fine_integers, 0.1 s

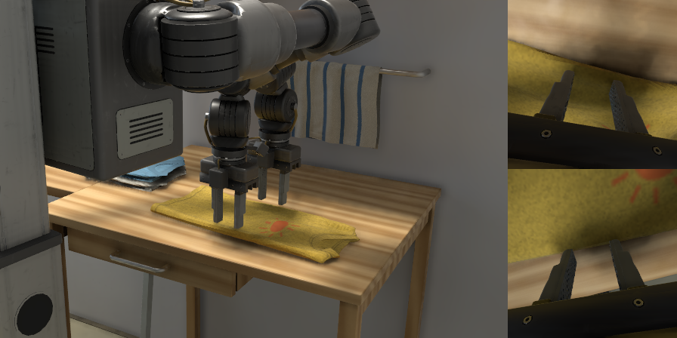R 340 -114 39, 0 0 -100, 0 -100 0, 40. L 504 -114 40, 0 0 -100, 0 -100 0, 42. Base. Camera -611 -807 524, 79 53 -31, 56 -83 3
34045,-11367,3912,31415,68,-57,4020,50418,-11353,3974,31411,49,-43,4247,0,0,0

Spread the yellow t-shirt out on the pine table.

34060,-11377,3597,31414,58,-56,4020,50432,-11362,3756,31409,57,-38,4247,0,0,0
